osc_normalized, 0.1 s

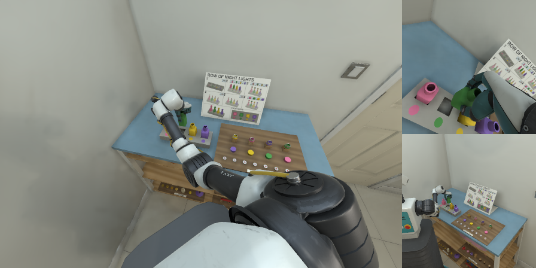R 620 -257 148, 1 0 -100, 71 -71 0, 38, tips 15 21 124, 24 74 125, 7 74 125, -10 43 56, -22 41 51. Base. Head -32 49. Camera 60 -43 680, 56 -34 -76, -52 -85 0

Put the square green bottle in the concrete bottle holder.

[0.000, 0.022, -0.066, 0.000, 0.000, 0.000, 0.53, 0.000, 0.000, 0.000, 0.000, 0.000, 0.000, 0.000, 0.000, 0.000, 0.000, 0.000, 0.000, 0.000, 0.000, 0.000, 0.000, 0.000, 0.000, 0.000, 0.000]
